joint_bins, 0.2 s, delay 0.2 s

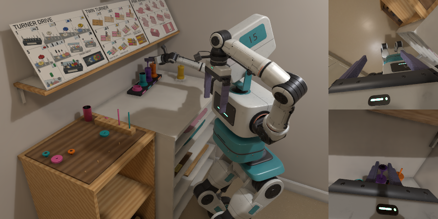R joints 105 118 -89 84 39 -37 -137, 273 -928 195, 48 -84 -26, -87 -49 0, 33. L joints 162 30 -107 92 -28 109 -116, 274 133 351, 0 0 -100, 0 -100 0, 128. Torso joints 247. Base. Camera 789 1044 876, -27 -83 -48, -95 31 0

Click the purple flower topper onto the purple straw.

128 128 126 128 126 130 130 44 128 128 128 128 128 128 128 255 128 128 128 128
